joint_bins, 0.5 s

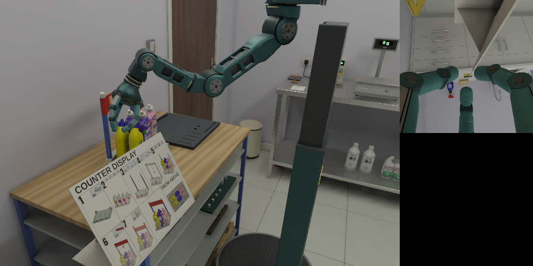R joints -50 51 70 -6 -87 -93, 445 544 333, -16 68 -71, -85 27 45, 25, tips 0 -21 152, 18 10 152, -19 11 153. Torso joints 834. Base. Camera -186 1234 718, 40 -82 -41, -90 -44 2

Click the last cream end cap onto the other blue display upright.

125 129 125 126 130 116 44 128 128 128 128 128 128 128 128 128 128 128 128 128
